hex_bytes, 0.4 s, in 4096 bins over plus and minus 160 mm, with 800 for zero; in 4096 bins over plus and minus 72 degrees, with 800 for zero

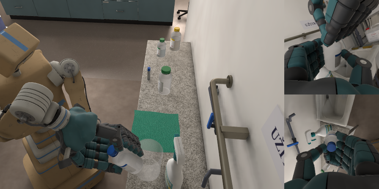R -102 570 346, 56 82 5, -82 57 -1, 31, tips 0 -30 180, 43 27 183, 14 27 183, -14 27 183, -43 27 183. L -60 641 359, 63 -29 -72, -58 44 -69, 55, tips 0 44 180, 43 -37 183, 14 -37 183, -14 -37 183, -43 -37 183. Camera 1735, 0 70 72, 100 0 0

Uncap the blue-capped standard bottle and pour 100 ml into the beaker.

7FF804804800800800F358008E279C8007937E080078C7E080078D7E08007937E0800801800800800800BE2800800800800800800800800800800800800800800800
